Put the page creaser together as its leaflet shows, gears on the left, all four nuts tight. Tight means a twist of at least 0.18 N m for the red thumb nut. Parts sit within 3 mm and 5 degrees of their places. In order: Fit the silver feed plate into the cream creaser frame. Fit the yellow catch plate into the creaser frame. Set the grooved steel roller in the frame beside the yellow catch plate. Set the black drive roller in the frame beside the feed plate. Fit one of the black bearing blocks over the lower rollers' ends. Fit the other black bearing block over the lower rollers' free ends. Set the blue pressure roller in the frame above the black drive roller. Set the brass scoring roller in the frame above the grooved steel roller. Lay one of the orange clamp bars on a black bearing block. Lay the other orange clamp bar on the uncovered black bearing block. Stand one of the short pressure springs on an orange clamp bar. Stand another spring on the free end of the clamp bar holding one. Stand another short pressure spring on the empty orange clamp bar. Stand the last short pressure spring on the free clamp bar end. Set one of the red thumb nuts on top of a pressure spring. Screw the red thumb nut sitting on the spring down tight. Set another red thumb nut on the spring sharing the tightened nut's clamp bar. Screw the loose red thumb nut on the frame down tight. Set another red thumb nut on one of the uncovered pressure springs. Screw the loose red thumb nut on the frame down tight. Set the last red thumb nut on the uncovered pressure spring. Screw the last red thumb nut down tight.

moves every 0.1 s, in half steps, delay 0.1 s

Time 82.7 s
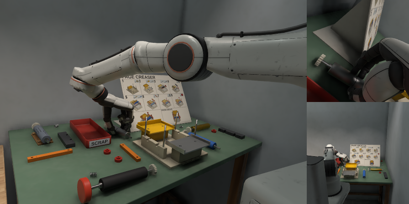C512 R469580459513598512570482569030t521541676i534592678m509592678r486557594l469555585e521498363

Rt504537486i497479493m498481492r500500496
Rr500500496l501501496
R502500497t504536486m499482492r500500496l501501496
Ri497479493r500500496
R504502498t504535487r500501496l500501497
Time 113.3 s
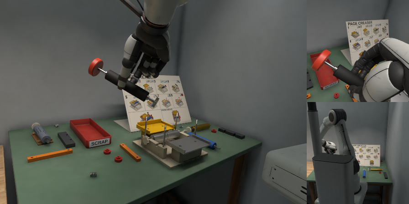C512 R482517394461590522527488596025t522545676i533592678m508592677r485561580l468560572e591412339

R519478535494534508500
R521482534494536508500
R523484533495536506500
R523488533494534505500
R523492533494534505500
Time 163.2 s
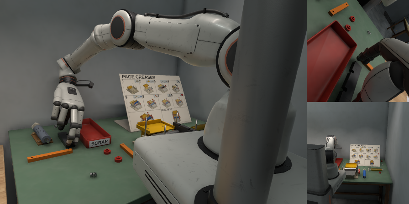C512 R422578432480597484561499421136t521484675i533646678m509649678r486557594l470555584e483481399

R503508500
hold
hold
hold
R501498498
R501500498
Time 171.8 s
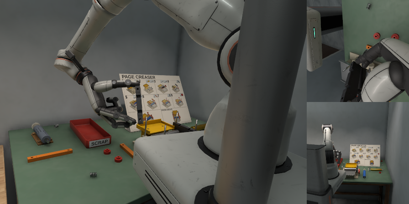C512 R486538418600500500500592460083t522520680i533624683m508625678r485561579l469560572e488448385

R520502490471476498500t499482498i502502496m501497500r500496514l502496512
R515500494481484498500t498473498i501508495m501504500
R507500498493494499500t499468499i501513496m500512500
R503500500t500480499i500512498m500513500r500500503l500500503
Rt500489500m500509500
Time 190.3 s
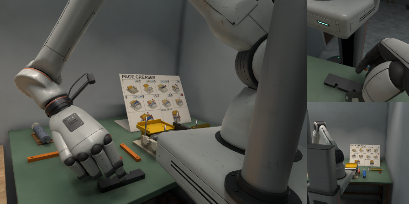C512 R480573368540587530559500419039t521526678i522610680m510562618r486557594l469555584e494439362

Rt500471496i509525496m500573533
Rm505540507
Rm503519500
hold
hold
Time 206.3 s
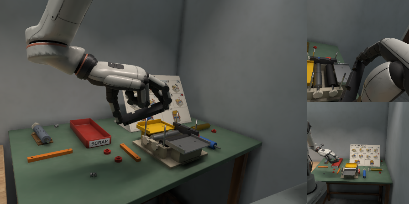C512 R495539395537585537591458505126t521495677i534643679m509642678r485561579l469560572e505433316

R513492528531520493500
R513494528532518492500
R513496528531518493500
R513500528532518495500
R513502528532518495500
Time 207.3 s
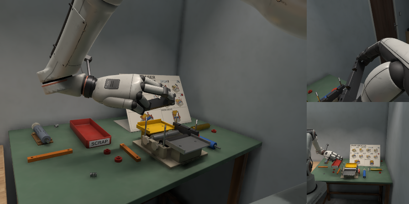C512 R503536412563550560578463449126t521495677i534643679m509642678r485561579l469560572e495456333

R512512524533514500500
R510512523533514500500
R510512523532514502500
R511512521530514503500
R510510520530512503500
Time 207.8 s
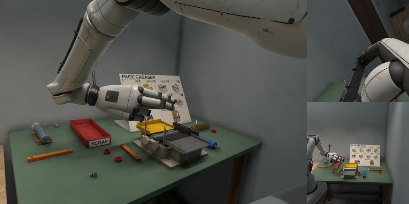C512 R505539419573530562568482429126t521495677i534643679m509642678r485561579l469560572e494470340

R508508516526510502500t502542501m499477500
R506506512518506504500
R504502508510502503500
R503500502504500501500
hold
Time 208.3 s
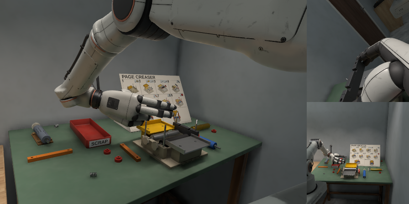C512 R507541423578519560561500421126t521495677i533643679m509642678r485561579l469560572e495479344

hold
R500500487
R498506473
R495512464
R497518462
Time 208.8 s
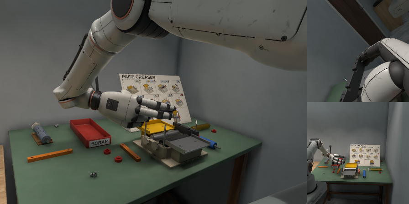C512 R507541420577519560562500421126t521495677i533643679m509642678r485561579l469560572e495477343

R498520476499500502500
R502520491
R504512498
hold
hold
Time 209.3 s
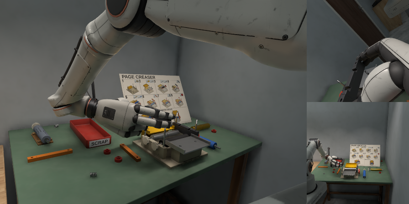C512 R506547415577520561562500421126t521495677i533643679m509642678r485561579l469560572e493478342

Rt502545500i499481504m500479500
R503500500501500498500
R502504501
R502504501501500498500
R504502501
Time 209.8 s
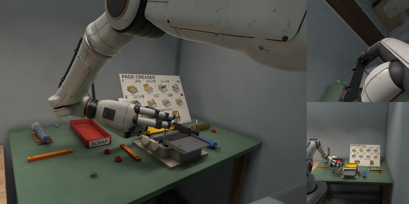C512 R506547415577519560562500421126t521495677i533644679m509642678r485561579l469560572e493479342

R504504501503502500500
R503504500
R503504500501500498500
R503502500
R503502500
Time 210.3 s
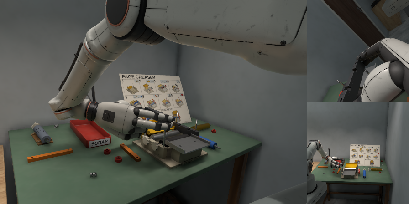C512 R506548416578517560561500421126t521495677i533644679m509642678r485561579l469560572e493481342

R501502498
hold
R503504500
R503498500
hold
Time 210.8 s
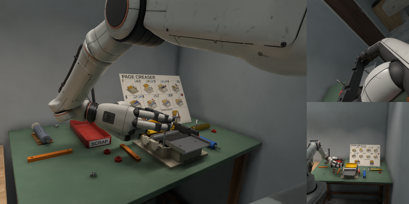C512 R506549416578517560561500421126t522496677i534644679m509642678r485561579l469560572e493482343

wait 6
R502498497
hold
R504500498
R504500501
R503498502
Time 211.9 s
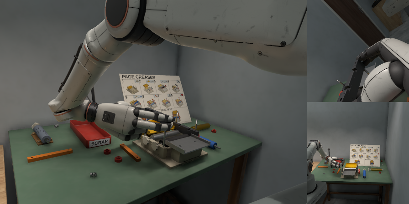C512 R506549415578517560561500421126t522496677i534644679m509642678r485561579l469560572e493482342

hold
R502500501
R500500500
hold
R500498497
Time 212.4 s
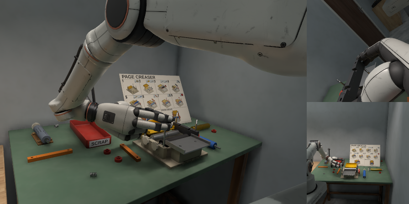C512 R506549416578517560561500421126t522496677i534644679m509642678r485561579l469560572e493482343

hold
hold
hold
hold
R504498498500498500500
hold
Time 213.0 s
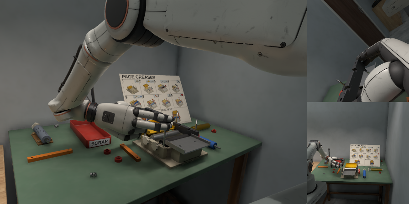C512 R505549416578517560561500421126t522496677i534644679m509642678r485561579l469560572e492482342

R504500498
R504500498502500501500
R506498499502502501500
hold
R504500501
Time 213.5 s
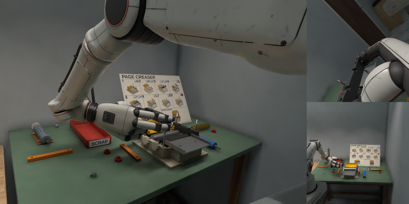C512 R506549415578517561561500421126t521496677i534644679m509642678r485561579l469560572e493481342

R504500501
R504498501
R504498501500498500500
hold
hold
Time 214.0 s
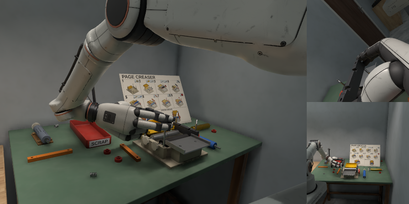C512 R506549416578517561561500421126t522496677i534644679m509642678r485561579l469560572e493481343

hold
R502498501
R500498503
R499500502
hold
R498498499502502501500
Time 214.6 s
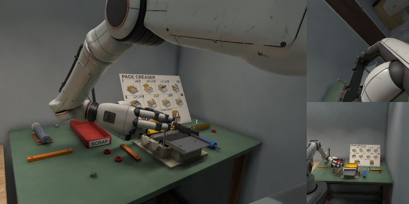C512 R506549416578517561562500421126t521496677i534644679m509643678r485561579l469560572e493482343

hold
R500500497
hold
R501498496
R504498495499498502500
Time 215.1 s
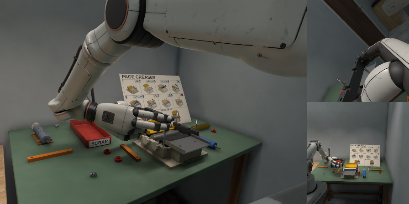C512 R505549416578516560561500421126t521496677i534644679m509642678r485561579l469560572e492483343

R504500495
hold
hold
R503492500t502544500
R504486498
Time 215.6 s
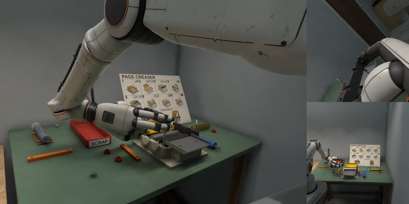C512 R505549416577517561562500421126t522496677i534644679m509642678r485561579l469560572e492481342

hold
hold
hold
R503498500501500498500
R503500500
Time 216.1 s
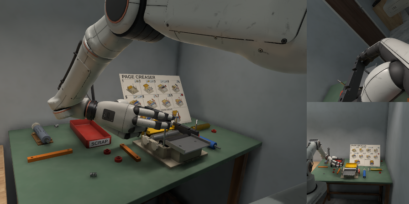C512 R505547416577517561562500421126t521496677i533644679m509642678r485561579l469560572e493480342

R503504500501502498500
R503504500
R504504501501502498500
hold
R503502500
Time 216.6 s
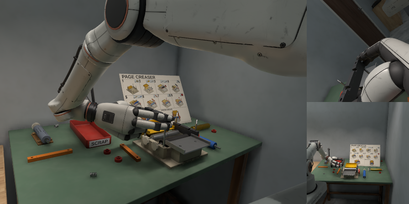C512 R506548416579515560561500420126t521496677i533644679m509642678r485561579l469560572e492483343

R503502500
R504504498
hold
R503498500
hold
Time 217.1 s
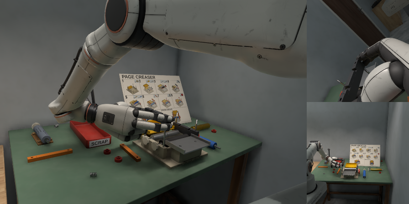C512 R506549416579515560561500420126t522496677i534644679m509642678r485561579l469560572e492484343

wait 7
R502500497
R504500498
hold
R504498501
R502498501
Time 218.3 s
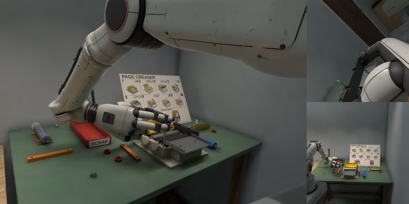C512 R506549416579515560561500420126t522496677i534644679m509642678r485561579l469560572e493483343

hold
R500500500500502500500
hold
R501498498502498501500
hold
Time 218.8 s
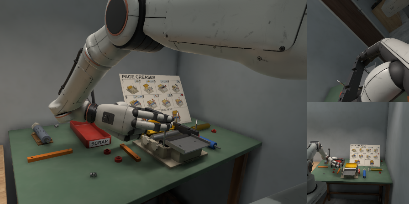C512 R506549416579515559560499420126t523496677i534644679m509642678r485561579l469560572e493485343

hold
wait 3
R502500497
hold
R504498498
R506498499500502500500
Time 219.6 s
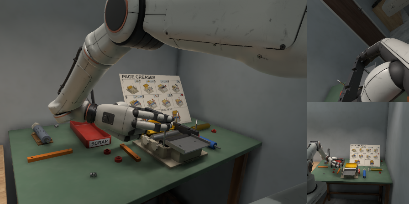C512 R505549416578515560561500421126t522496677i534644679m509642678r485561579l469560572e492483343

hold
R504500501502502501500
R504500501502500501500
R504498501
R503498500500498500500
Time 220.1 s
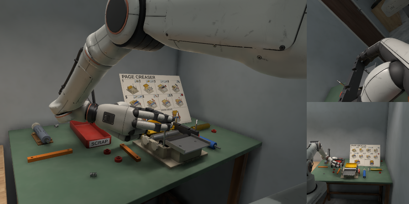C512 R506549416579515559560500420126t522496677i534644679m509642678r485561579l469560572e493484343

hold
hold
Rt500544500
R502498501502498501500
R500498503
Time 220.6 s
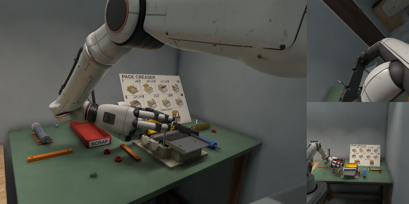C512 R506549416579515560561500421126t522496677i534644679m509642678r485561579l469560572e493484343

R500500503
R500500503500500503500
R500498500500502503500
R500498497
R500500497
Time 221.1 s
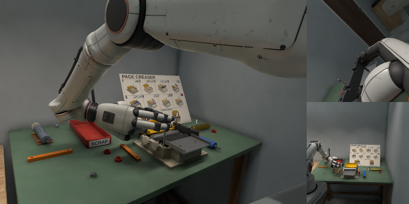C512 R506549417579516560561500420126t521496677i534644679m509643678r485561579l469560572e493484343

R501500496
hold
R502498494500498500500
hold
hold
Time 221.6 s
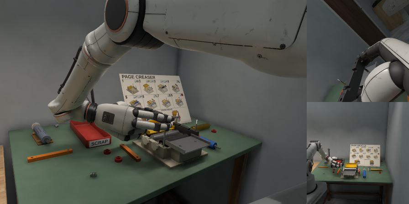C512 R505549416578515561561500421126t521496677i534644679m509642678r485561579l469560572e492483343

hold
R503492500
R504486498t502544500
hold
hold
hold
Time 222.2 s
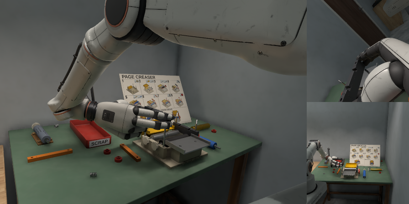C512 R505547416578516561562500421126t521496677i533644679m509643678r485561579l469560572e492481342

hold
R503500500
R504504498500502500500
R504506498
R503504500
R503502500
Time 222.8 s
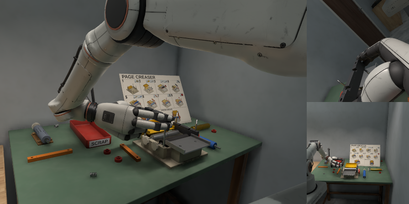C512 R506548416579515560561500421126t521496677i533644679m509643678r485561579l469560572e492483343

R504502498
R504502498
R503504500
R503504500
R503498500
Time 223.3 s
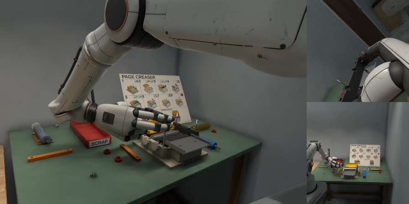C512 R506549416579515560561500421126t522496677i534644679m509643678r485561579l469560572e492484343

hold
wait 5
R501498498
R502498497
R504498498
hold
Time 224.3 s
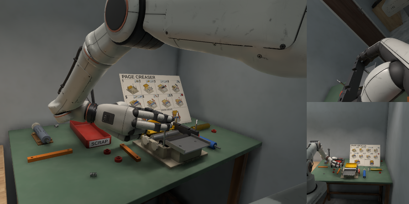C512 R506549416579515560561500421126t522496677i534644679m509642678r485561579l469560572e492483343

R504500501
hold
R502498501
R502498501500502500500
R500500500
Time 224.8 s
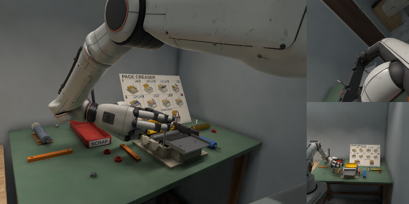C512 R506549416579515560560500420126t522496677i534644679m509642678r485561579l469560572e493483343

R500500500502500501500
R501498498502498501500
hold
hold
hold
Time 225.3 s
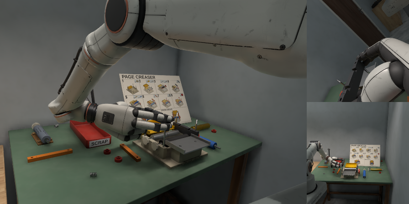C512 R506549416579515560561500420126t522496677i534644679m509642678r485561579l469560572e492484343

R501498498500498500500
hold
R502500497502498501500
hold
R504498498500502500500
hold
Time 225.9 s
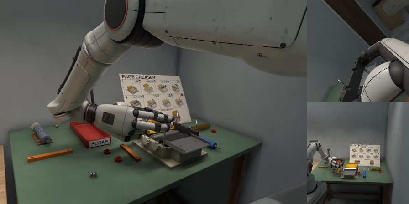C512 R505549416578515561562500421126t522496677i534644679m509642678r485561579l469560572e492483342

R504500501502502501500
hold
R504498501
R504498501500498500500
hold
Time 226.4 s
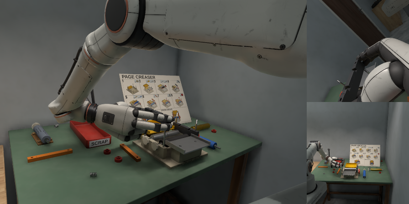C512 R506549416579515560560500420126t522496677i534644679m509642678r485561579l469560572e492484343

hold
hold
R502498501
R503498502500498503500
R502500501
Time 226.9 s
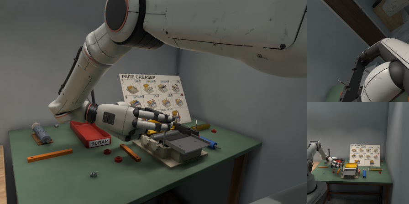C512 R506549416578515561561500421126t522496677i534644679m509643678r485561579l469560572e492483343

R500500500502500501500
R499500502502502501500
R498498499
R500498497500502500500
R501500496
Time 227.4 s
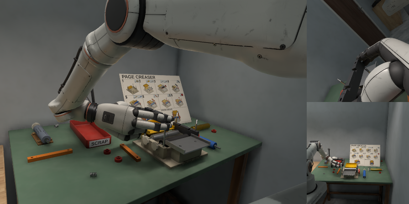C512 R505549416578516560561500421126t522496677i534644679m509642678r485561579l469560572e492483343

R502500497502500501500
R504498495502498501500
hold
hold
hold
